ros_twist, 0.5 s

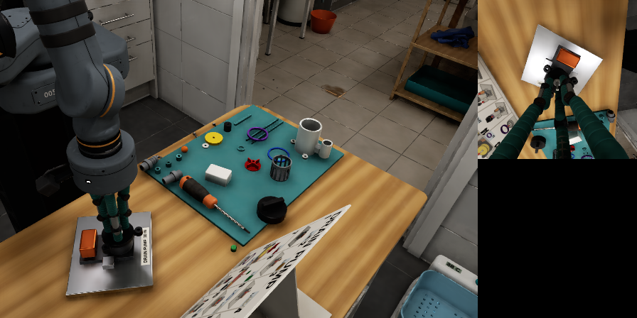R 435 -78 74, 0 0 -100, -86 -51 0, 18. Base. Camera 883 -309 672, -47 60 -65, 74 67 8

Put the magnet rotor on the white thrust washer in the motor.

twist: {linear: {x: 0.000, y: 0.000, z: 0.029}, angular: {x: 0.00, y: 0.00, z: 0.00}}
gripper: {position: 0.024}
cmd_vel: {linear: {x: 0.000, y: 0.000}, angular: {z: 0.000}}
